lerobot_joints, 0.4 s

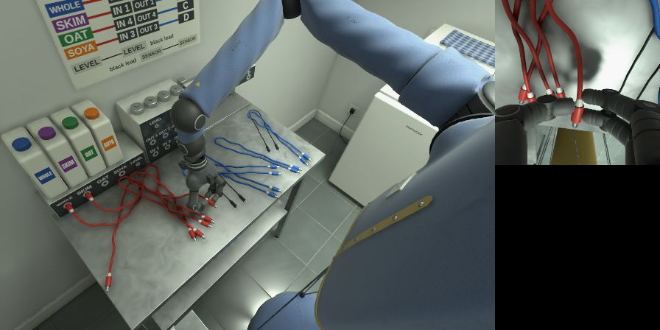R joints 96 17 -120 109 -62 10 -90, 587 6 55, -22 0 -97, -1 -100 0, 7, tips 0 -15 157, 15 14 159, -15 16 160. Torso joints 805. Base. Camera 244 391 898, 31 -55 -77, -80 -59 10
{"j1.pos": 96.4, "j2.pos": 16.9, "j3.pos": -119.8, "j4.pos": 109.0, "j5.pos": -61.6, "j6.pos": 9.8, "j7.pos": -89.5, "grip.pos": 5, "thumb_x.pos": 0.0, "thumb_y.pos": -14.9, "thumb_z.pos": 157.2, "index_x.pos": 15.2, "index_y.pos": 14.1, "index_z.pos": 159.4, "middle_x.pos": -15.2, "middle_y.pos": 15.9, "middle_z.pos": 159.7, "t1.pos": 804.8, "forward.pos": 0.0, "left.pos": 0.0, "turn_left.pos": 0.0}

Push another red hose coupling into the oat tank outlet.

{"j1.pos": 92.8, "j2.pos": 21.2, "j3.pos": -112.7, "j4.pos": 104.6, "j5.pos": -61.2, "j6.pos": 12.8, "j7.pos": -63.7, "grip.pos": 0, "thumb_x.pos": 0.0, "thumb_y.pos": -4.9, "thumb_z.pos": 152.2, "index_x.pos": 15.2, "index_y.pos": 5.2, "index_z.pos": 155.5, "middle_x.pos": -15.2, "middle_y.pos": 5.9, "middle_z.pos": 155.7, "t1.pos": 804.7, "forward.pos": 0.1, "left.pos": 0.0, "turn_left.pos": 0.0}
